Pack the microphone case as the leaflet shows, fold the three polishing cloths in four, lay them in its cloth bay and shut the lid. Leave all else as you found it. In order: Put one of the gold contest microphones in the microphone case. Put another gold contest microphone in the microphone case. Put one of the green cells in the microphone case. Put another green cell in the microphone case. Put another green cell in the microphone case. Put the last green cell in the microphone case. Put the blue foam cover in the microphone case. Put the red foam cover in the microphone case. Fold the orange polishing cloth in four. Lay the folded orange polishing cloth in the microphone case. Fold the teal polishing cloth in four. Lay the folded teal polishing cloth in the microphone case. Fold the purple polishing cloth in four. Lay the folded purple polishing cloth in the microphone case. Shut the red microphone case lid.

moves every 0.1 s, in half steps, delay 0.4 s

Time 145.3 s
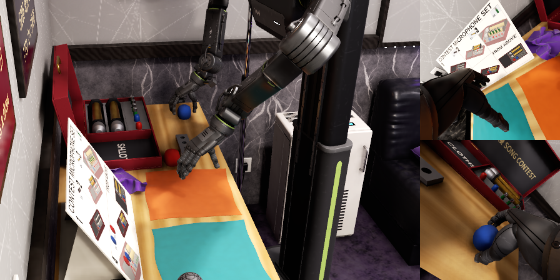C528 R479723718500600500402500478064t512501605i520577605m505577605r492534556l482533550e511613756 L497685553500600500592500540081t513510603i518411604m503410605r489410602l476412586e551590518

hold
Ri500494500m500495500
Rt500504500i500494500m500495500
Rt500504500i500495500m500495500
Rt500504500i500495500m500495500
Rt500504500i500495500m500495500
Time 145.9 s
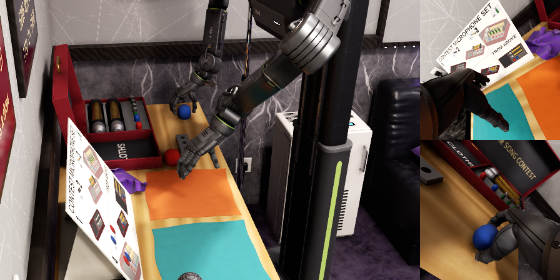C528 R479723718500600500402500478057t512504605i520573605m505574605r492534556l482533550e511613756 L497685553500600500592500540081t513510603i518411604m503410605r489410602l476412586e551590518

Rt500504500i500495500m500495500
Rt500499500i500501500m500495500
Rt500502500i500499500m500499500
Rt501507500i500498500m500498499r500500499l500500499
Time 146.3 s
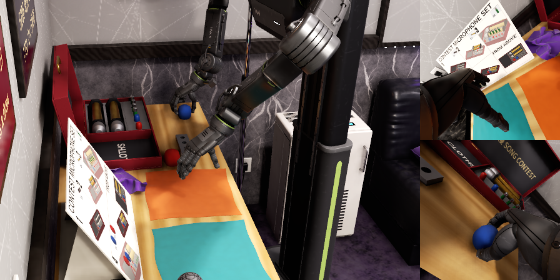C528 R479723718500600500402500478047t512509605i520567605m505568606r492534556l482533550e511613756 L497685553500600500592500540081t513510603i518411604m503410605r489410602l476412586e551590518

Rt501513499i500495500m500496499r500500497l500500498
Rt501513498i499494499m500495498l501500498
Rt500513498i499493499m500493498l501500498
Ri499492499m500492498r500500498l501500498
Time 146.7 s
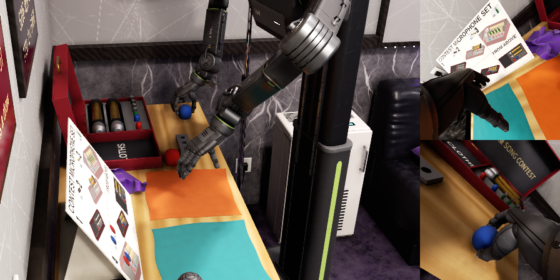C528 R479723718500600500402500478045t512508605i520565605m505564606r492534556l482533550e511613756 L497685553500600500592500540081t513510603i518411604m503410605r489410602l476412586e551590518

Rr500500498l500500498
Rr500500498l500500498
hold
Rm500495499r499500498l500500498
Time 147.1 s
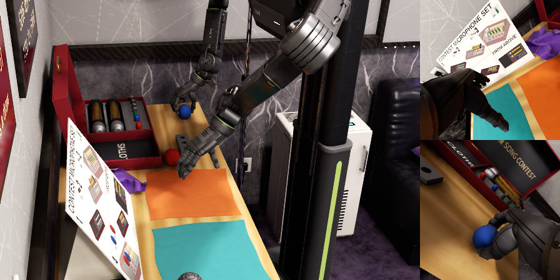C528 R479723718500600500402500478040t513512604i520564605m505564605r492534553l483533548e511613756 L497685553500600500592500540081t513510603i518411604m503410605r489410602l476412586e551590518

hold
Rt501513499i500494499m500494499r500500498l500500498
hold
R502488499
R500470497i499493499m499494498r500501499l500501499
R499452496
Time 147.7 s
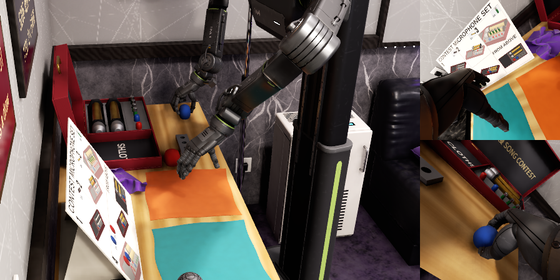C528 R479723718500600500402500478036t512513604i520561605m505562605r492534549l482533545e511613756 L497685553500600500592500540081t513510603i518411604m503410605r489410602l476412586e551590518

R498444494
R494444492
R487448489t501511498m500495499r499501499l500501500
R472456481
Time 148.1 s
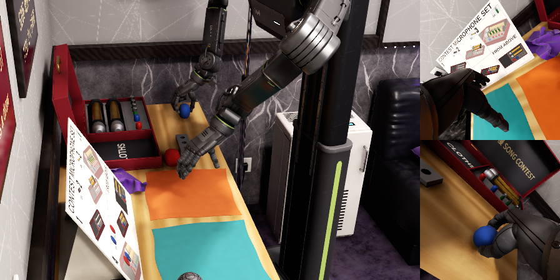C528 R479721718500600500402500478034t512515605i520561605m506561605r492534548l482533544e511611756 L497685553500600500592500540081t513510603i518411604m503410605r489410602l476412586e551590518

R448468466
R425480453
R407488441
R398490436
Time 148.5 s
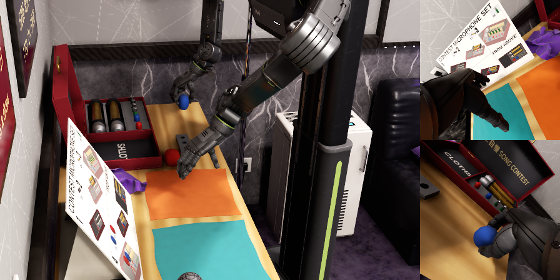C528 R478712717500600500402500478032t512515605i519560605m505560605r492535547l482534543e507602758 L497685553500600500592500540081t513510603i518411604m503410605r489410602l476412586e551590518

R394492433
R397494438
R407498446e469548463
R423502457
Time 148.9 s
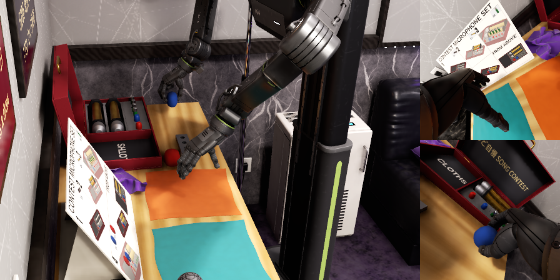C528 R466708710500600500402500478032t512516604i519560605m505560605r491535547l482535543e504603756 L497685553500600500592500540081t513510603i518411604m503410605r489410602l476412586e551590518

R440508471
R461512483
R480516492
R493514497
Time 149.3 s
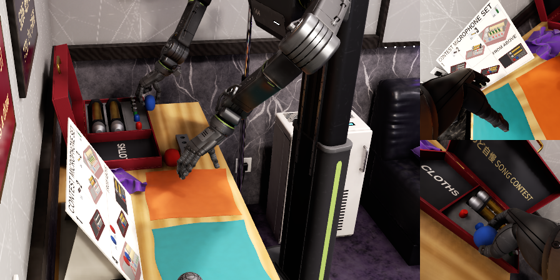C528 R447707699500600500402500478032t512516604i519560605m505560605r491535547l481535543e500612751 L497685553500600500592500540081t513510603i518411604m503410605r489410602l476412586e551590518

R500508500
hold
hold
hold
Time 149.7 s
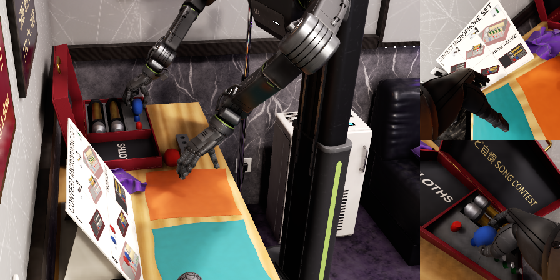C528 R439709695500600500402500478032t512516604i519560605m505560605r491535547l481535543e497617747 L497685553500600500592500540081t513510603i518411604m503410605r489410602l476412586e551590518

R500500500
R500502500
R500502500
R500504500
R500504500
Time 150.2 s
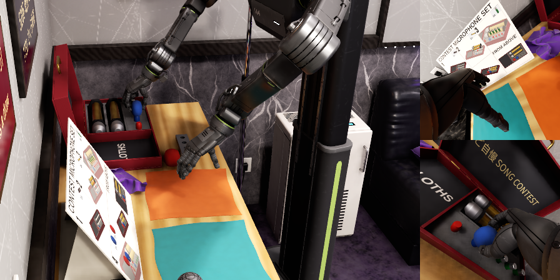C528 R438710695500600500402500478032t512516604i519560605m505560605r491535547l481535543e497618746 L497685553500600500592500540081t513510603i518411604m503410605r489410602l476412586e551590518

R502506499
R502506499
R503508500
R503508500
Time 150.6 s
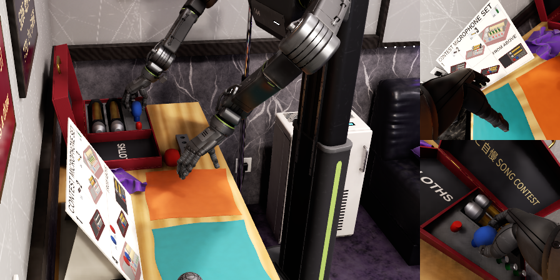C528 R438711695500600500402500478032t512516604i519560605m505560605r491535547l481535543e497619746 L497685553500600500592500540081t513510603i518411604m503410605r489410602l476412586e551590518

R501508502
R500510500
R500510500
hold
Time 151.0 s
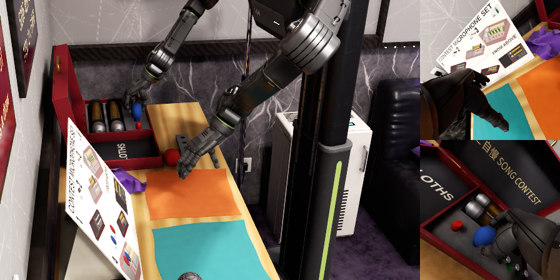C528 R438712695500600500402500478031t512516604i519560605m505560605r491535547l481535543e497620745 L497685553500600500592500540081t513510603i518411604m503410605r489410602l476412586e551590518

Rt500510499i500495499m500497500r500501500
Rt499508499i500496499m500498500
hold
Rt501509499m500496499
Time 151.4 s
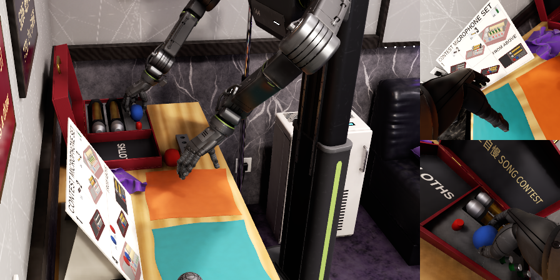C528 R438714695500600500402500478034t512514604i520560605m505560605r491535547l481535543e497621745 L497685553500600500592500540081t513510603i518411604m503410605r489410602l476412586e551590518

R503500500
R503502500
R503506500
R503508500
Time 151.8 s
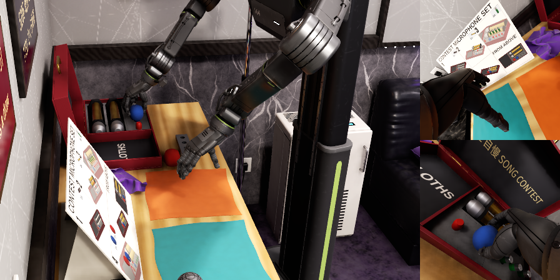C528 R438714695500600500402500478037t511513605i520562605m505562606r491536547l482535543e498622745 L497685553500600500592500540081t513510603i518411604m503410605r489410602l476412586e551590518

R502510499
R502510499
R502508499
R503506500
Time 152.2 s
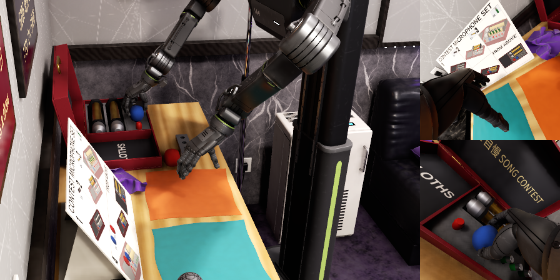C528 R438715695500600500402500478039t512511605i521562605m505563606r491536547l482535543e498622744 L497685553500600500592500540081t513510603i518411604m503410605r489410602l476412586e551590518

hold
Rt502514499
Rt503516498i499493499
Rt503517498i499492499m500494499
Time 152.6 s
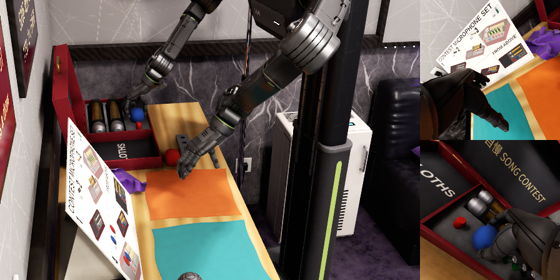C528 R438717695500600500402500478041t511509605i521563605m505563606r491536547l482535543e498623743 L497685553500600500592500540081t513510603i518411604m503410605r489410602l476412586e551590518

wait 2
Rt502513499i499494499m500495499
Rt501504500i499498500m500498500
Rt500499500i500501500m500501500
Rt500499500i500501500
Rt500498500i500502500m500502500
Rt500498500i500502500m500503500
Rt500495500i500507500m500507500r500499501l500500501
Rt501494500i500509500m500510499r500500503l500500502
